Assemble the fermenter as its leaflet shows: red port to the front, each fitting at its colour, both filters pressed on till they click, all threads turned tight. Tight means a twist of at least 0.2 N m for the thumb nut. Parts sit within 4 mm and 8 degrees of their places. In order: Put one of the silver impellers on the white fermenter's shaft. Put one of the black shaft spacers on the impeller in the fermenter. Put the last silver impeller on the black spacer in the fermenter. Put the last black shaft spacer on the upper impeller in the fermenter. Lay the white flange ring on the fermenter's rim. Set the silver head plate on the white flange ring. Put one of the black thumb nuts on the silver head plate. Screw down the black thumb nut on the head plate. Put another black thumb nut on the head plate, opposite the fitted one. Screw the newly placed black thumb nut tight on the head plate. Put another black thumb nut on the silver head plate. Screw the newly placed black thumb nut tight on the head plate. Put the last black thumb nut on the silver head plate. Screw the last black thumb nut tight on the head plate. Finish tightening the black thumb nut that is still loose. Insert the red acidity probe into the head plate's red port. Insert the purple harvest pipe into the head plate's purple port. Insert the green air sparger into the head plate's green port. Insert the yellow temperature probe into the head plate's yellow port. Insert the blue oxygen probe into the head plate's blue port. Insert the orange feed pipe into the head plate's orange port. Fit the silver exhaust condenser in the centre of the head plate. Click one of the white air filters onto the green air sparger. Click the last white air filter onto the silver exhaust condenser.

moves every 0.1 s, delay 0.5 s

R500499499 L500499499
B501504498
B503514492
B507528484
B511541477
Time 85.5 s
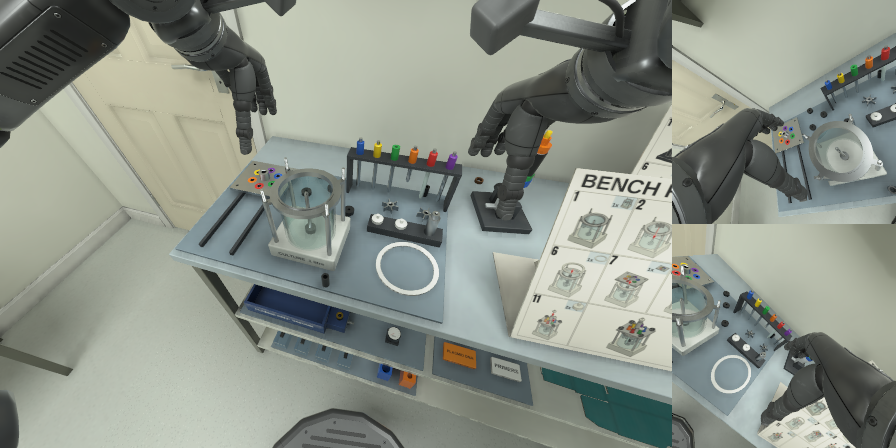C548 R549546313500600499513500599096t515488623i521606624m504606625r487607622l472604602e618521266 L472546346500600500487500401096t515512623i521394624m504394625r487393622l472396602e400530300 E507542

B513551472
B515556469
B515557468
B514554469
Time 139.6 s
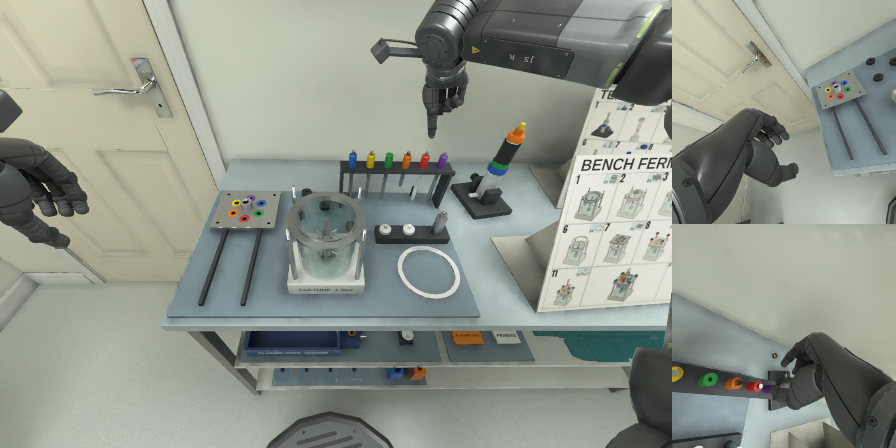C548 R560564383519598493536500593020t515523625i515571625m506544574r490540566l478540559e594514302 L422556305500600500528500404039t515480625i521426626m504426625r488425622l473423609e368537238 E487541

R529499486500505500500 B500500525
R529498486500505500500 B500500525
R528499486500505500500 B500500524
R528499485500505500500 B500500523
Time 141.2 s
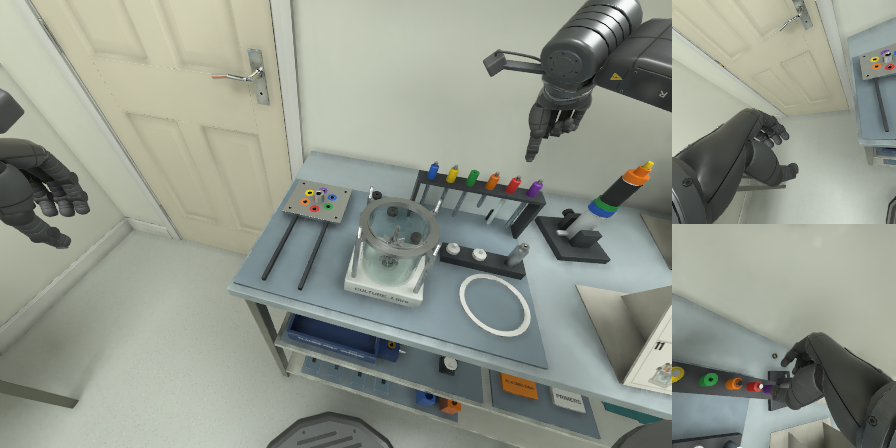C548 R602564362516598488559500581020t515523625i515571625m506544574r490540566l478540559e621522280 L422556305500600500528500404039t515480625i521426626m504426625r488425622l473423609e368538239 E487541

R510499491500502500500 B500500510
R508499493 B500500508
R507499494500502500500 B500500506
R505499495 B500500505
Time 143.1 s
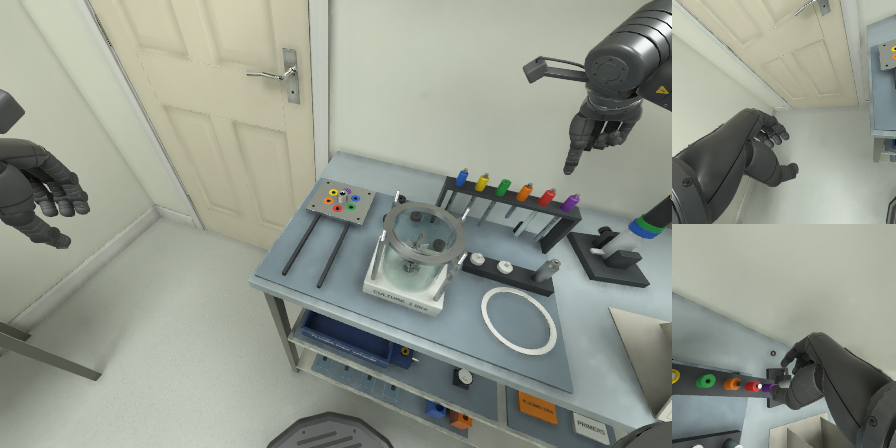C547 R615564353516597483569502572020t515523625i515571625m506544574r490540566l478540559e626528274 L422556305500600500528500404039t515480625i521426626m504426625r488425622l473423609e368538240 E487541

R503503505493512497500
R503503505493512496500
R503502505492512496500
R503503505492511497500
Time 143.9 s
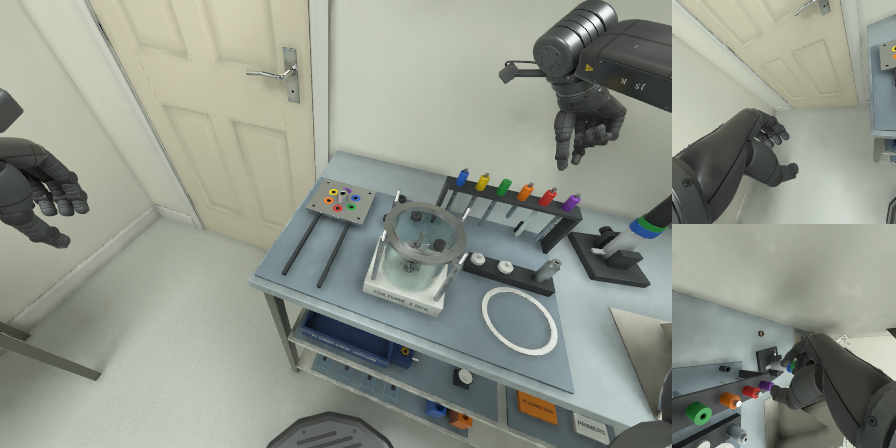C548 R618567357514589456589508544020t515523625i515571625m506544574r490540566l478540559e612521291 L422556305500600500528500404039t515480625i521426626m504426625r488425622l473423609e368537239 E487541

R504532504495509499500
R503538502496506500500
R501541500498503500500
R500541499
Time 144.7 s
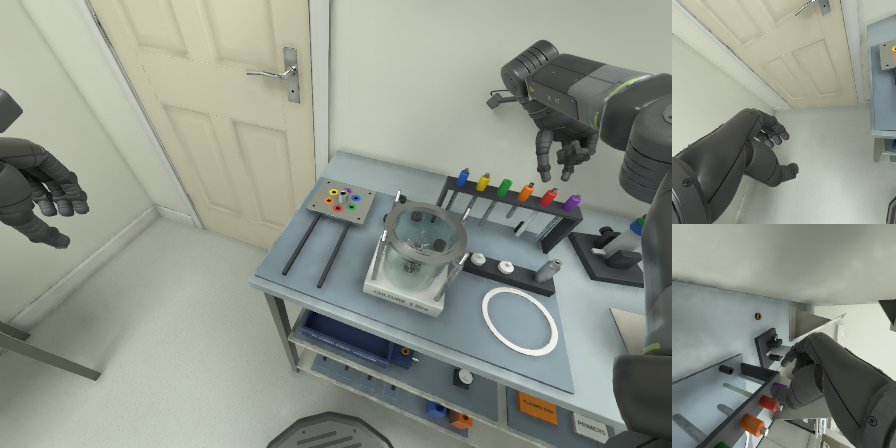C548 R621580360503578437598509516020t515523625i515571625m506544574r490540566l478540559e595532308 L422556305500600500528500404039t515480625i521426626m504426625r488425622l473423609e368537239 E487541

R498512493
hold
hold
hold
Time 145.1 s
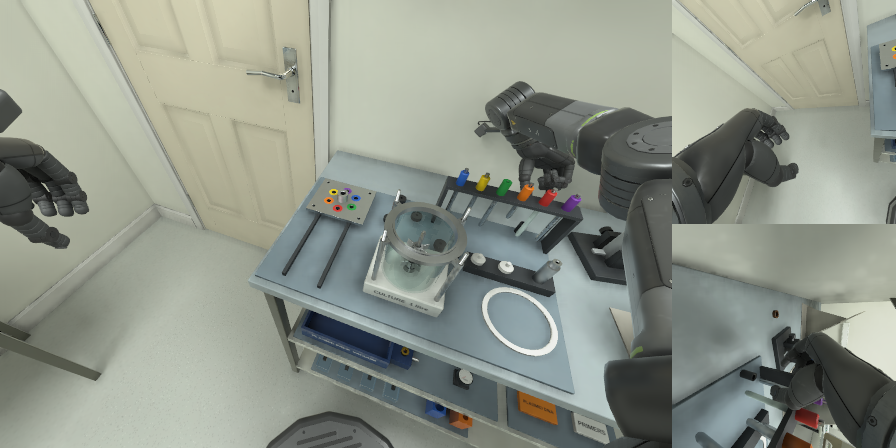C548 R620599359503577437599508515020t515523625i515571625m506544574r490540566l478540559e596540308 L422556305500600500528500404039t515480625i521426626m504426625r488425622l473423609e368537239 E487541

hold
hold
R499498499
R498498499
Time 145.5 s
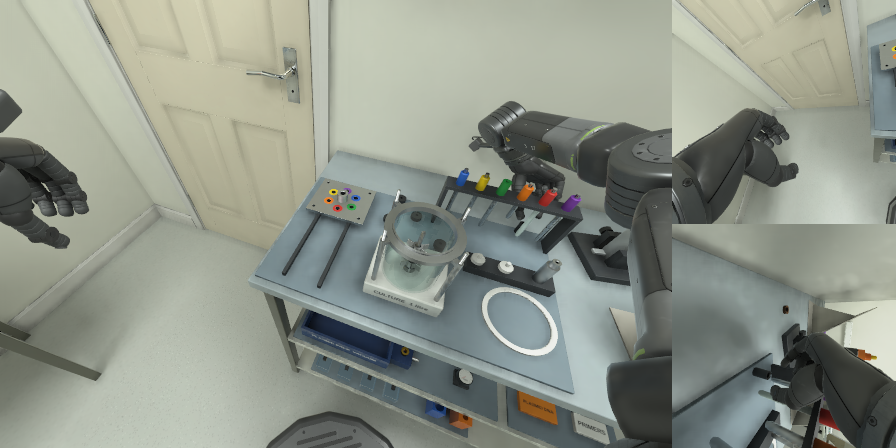C548 R619604357503577437598508515020t515523625i515571625m506544574r490540566l478540559e598541307 L422556305500600500528500404039t515480625i521426626m504426625r488425622l473423609e368537239 E487541

hold
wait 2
R499507497t500502500i500498500
R498515495t500506499i500496499
R498519495t500501500i500498500
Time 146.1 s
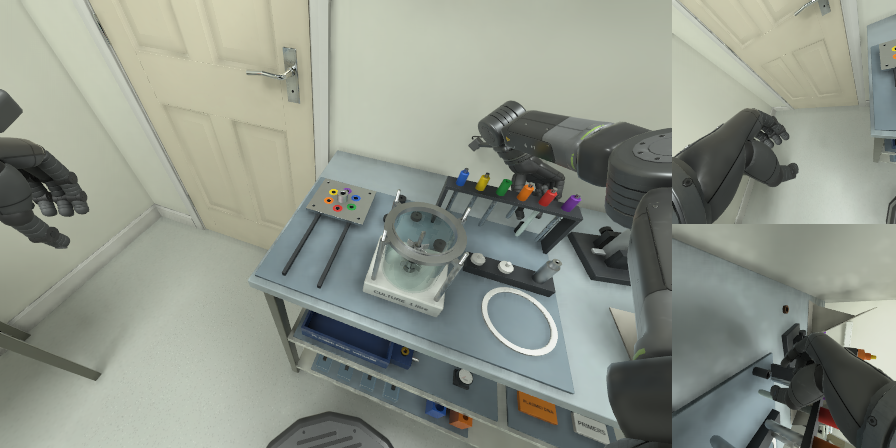C548 R619603357503577437599509515020t515523625i515571625m506544574r490540566l478540559e598541307 L422556305500600500528500404039t515480625i521426626m504426625r488425622l473423609e368537239 E487541

R499517497
R500510498
R500503499t500499500
hold
hold
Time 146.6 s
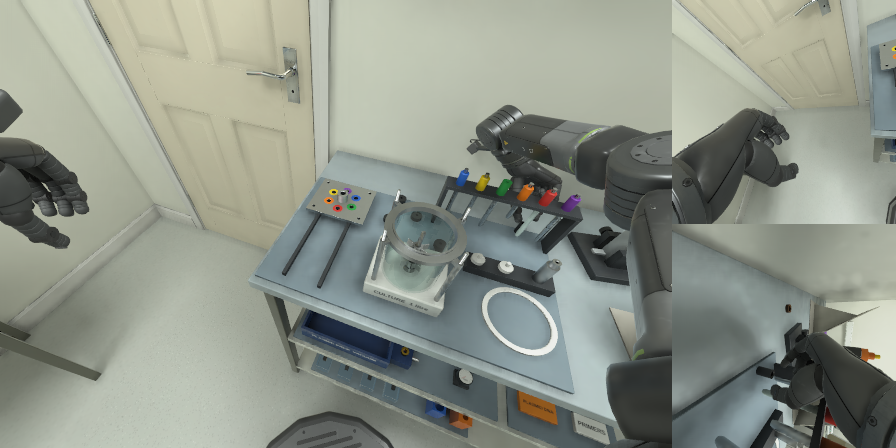C548 R618606356503577437599508515017t515525624i515570625m506544574r490540566l478540559e598542307 L422556305500600500528500404039t515480625i521426626m504426625r488425622l473423609e368537239 E487541

Rt500503500i499498500
Rt500505500i500495500
Ri500495500
Rt500504500i500495500
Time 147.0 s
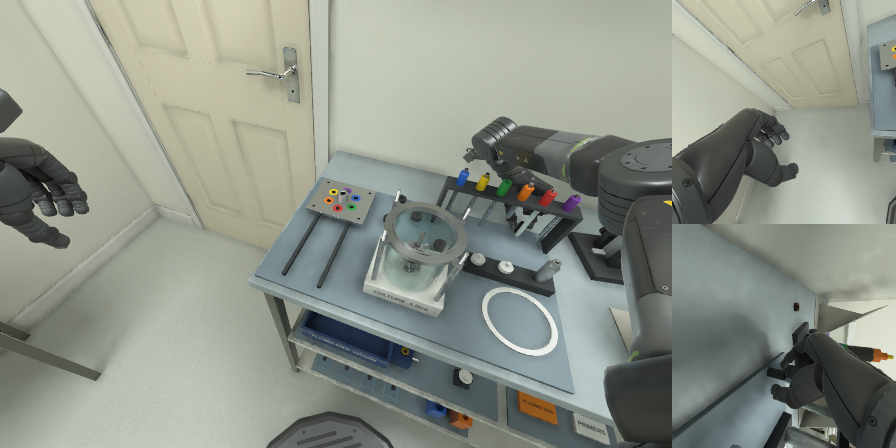C548 R618611356503577437599509515017t515524624i515569625m506544574r490540566l478540559e598544307 L422556305500600500528500404039t515480625i521426626m504426625r488425622l473423609e368537239 E487541

Rt500504500i500495500
Rt500504500i500495500
Rt500504500i501494500
Rt500504500i501494500
Rt500502499i500497499
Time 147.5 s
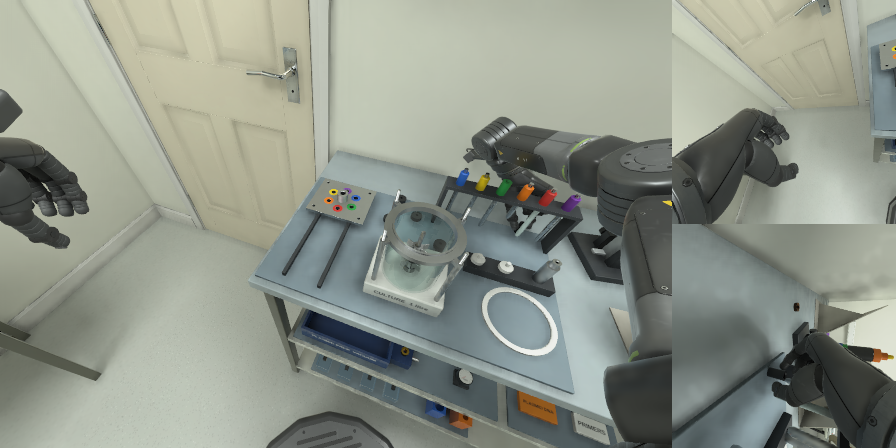C548 R618611356503577437599509515011t515529624i515565626m506543574r490540566l478540559e598544308 L422556305500600500528500404039t515480625i521426626m504426625r488425622l473423609e368537239 E487541

Rt501507498i501494497m500500499r500500499l501500499
Rt501511496i501490496m500500497r500500497l501500497
Rt502512496i502490496
Rm500500497r500500497
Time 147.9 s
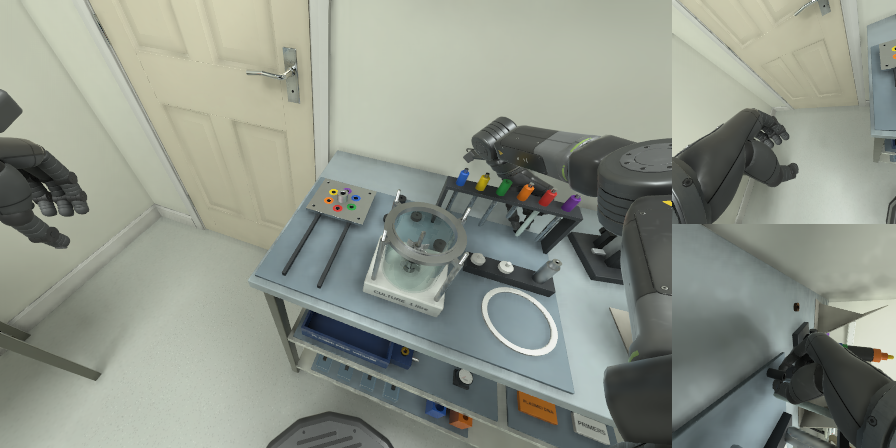C548 R618611356503577437599509515005t515532625i516560626m506544574r490540566l478540559e598544308 L422556305500600500528500404039t515480625i521426626m504426625r488425622l473423609e368537239 E487541

Ri502490497m500500497r500500497l500500498
Rm500500497l500500498
Rt501510497m500500497r500500497l500501498
hold
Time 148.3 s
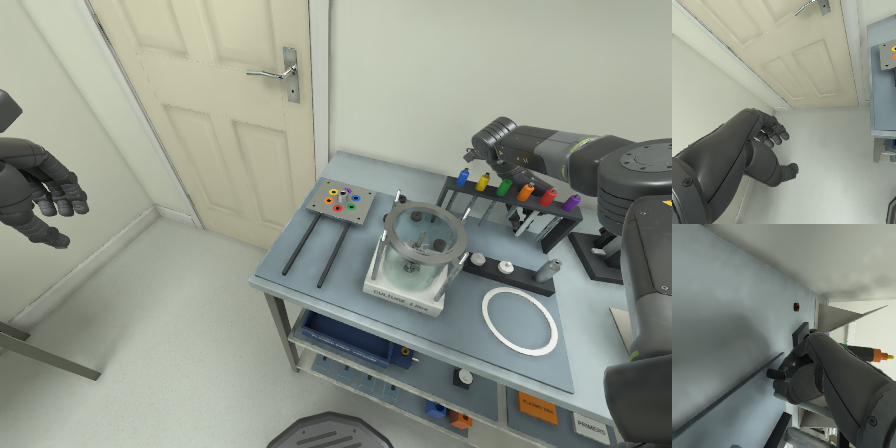C548 R618611356503577437599509515003t515533624i516559625m506544572r490540564l479540557e598544308 L422556305500600500528500404039t515480625i521426626m504426625r488425622l473423609e368537239 E487541

Ri501489496m500500497r500501497l500501498
R500493500
R501482501
R502469504t502510497m500500497r499501498l500501498
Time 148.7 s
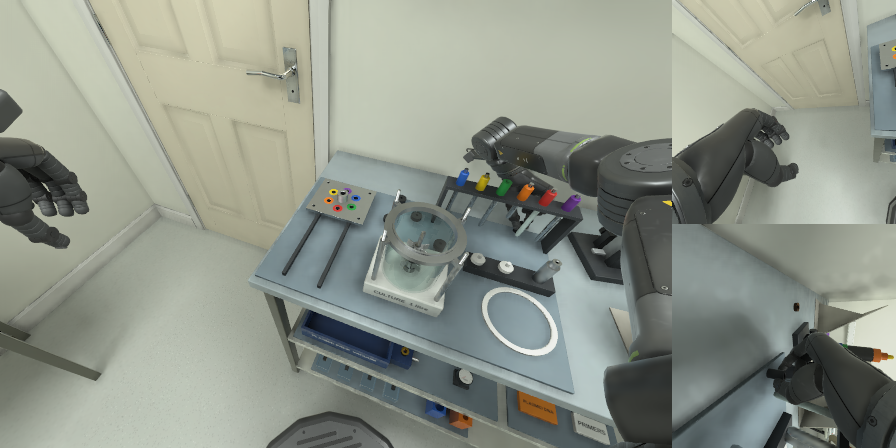C548 R618611356503577437599509515003t515534624i516559625m506544569r490540561l479540555e598544308 L422556305500600500528500404039t515480625i521426626m504426625r488425622l473423609e368537239 E487541

R503458508
R503450509
R502446506
R500445501
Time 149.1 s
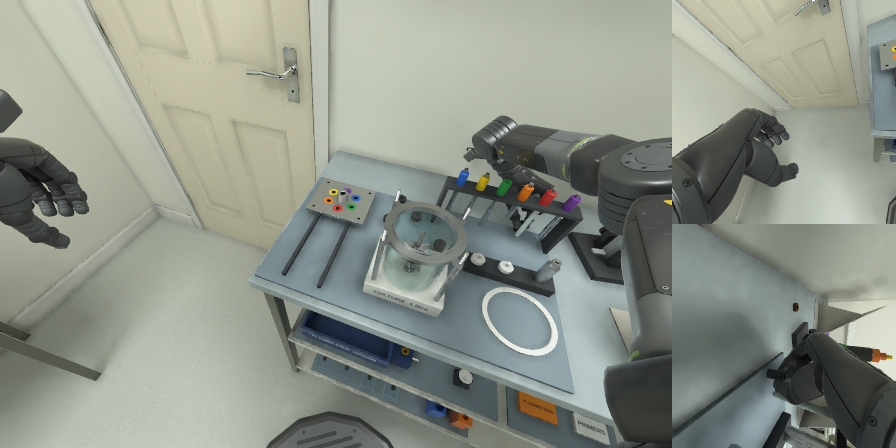C548 R618610356503577437598509515003t515534624i516558625m506544566r490541558l478541553e598544308 L422556305500600500528500404039t515480625i521426626m504426625r488425622l473423609e368537239 E487541

R499445499500498500500
R497445497500493500500e501470492
R494446495499489500500
R487453491499486500500
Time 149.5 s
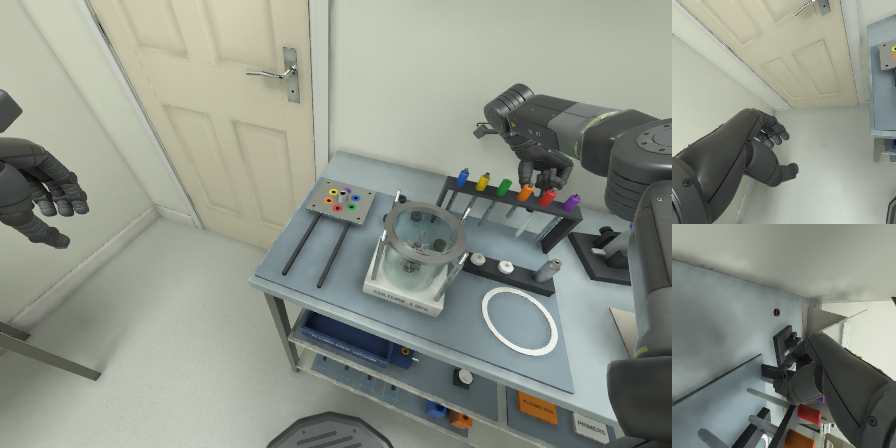C548 R620591359503578437598509515003t515533624i516558625m506544563r490542556l478542551e596536308 L422556305500600500528500404039t515480625i521426626m504426625r488425622l473423609e368537239 E487541

R477466487500484500500e512471481
R467480483500484500500e511473480
R458491479500484500500e508476481
R452496476500484501500e504480486
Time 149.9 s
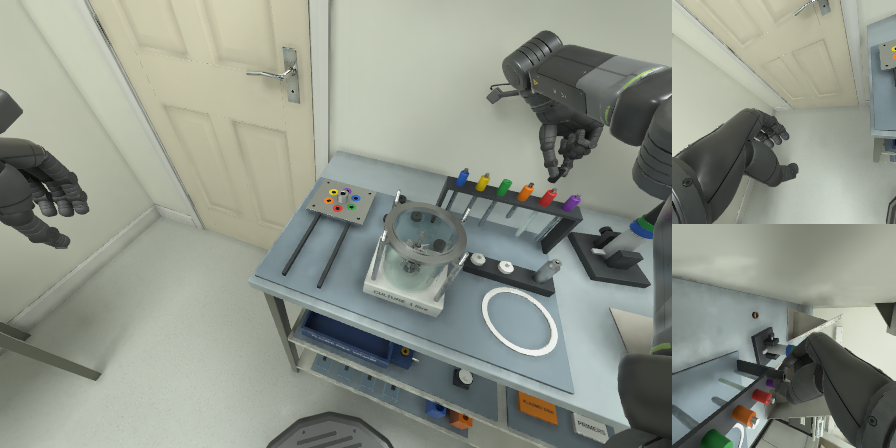C548 R619569359508578437597509523003t515533624i516558625m506544563r490542556l478542551e597525304 L422556305500600500528500404039t515480625i521426626m504426625r488425622l473423609e368537239 E487541

R450498475500485501500e500482489
R449497475500485501500e496484493
R449498475499485501500e493487497
R450498476499485501500e491489499
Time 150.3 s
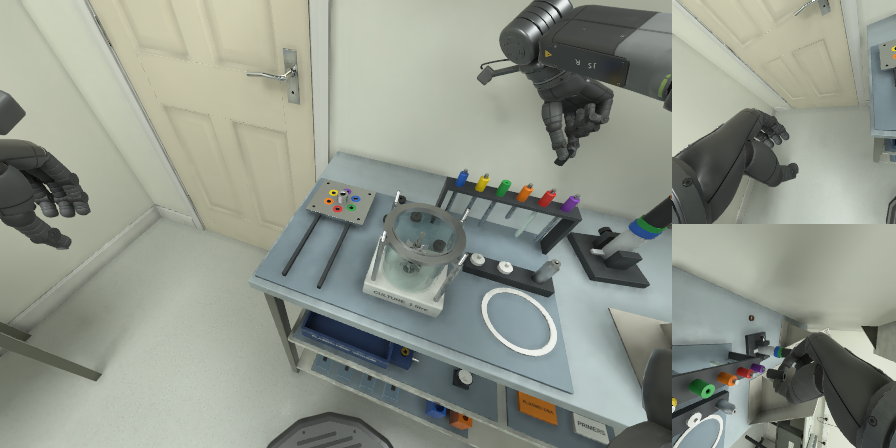C548 R609560354520578440591508541003t515533624i516558625m506544563r490542556l478542551e601516299 L422556305500600500528500404039t515480625i521426626m504426625r488425622l473423609e368538239 E487541

R449498476500485500500e487488501
R449497476500485501500e483488503
R449497475500484501500e480486503
R450498475499484501500e474479500
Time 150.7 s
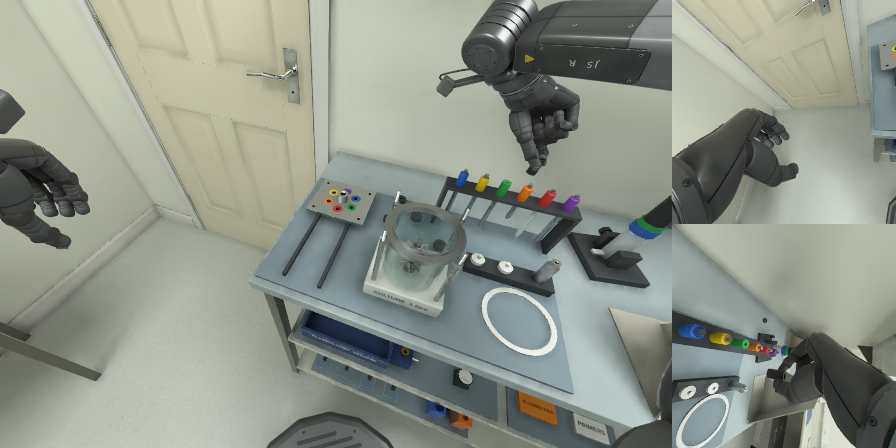C548 R590560345533578446579508560003t515533624i516558625m506544563r490542556l478542551e602509293 L422556305500600500528500404039t515480625i521426626m504426625r488425622l473423609e368538239 E487541

R450498475500485501500e469478500
R452498476500485501500e470482501
R454499477500484501500
R462508480499486501500
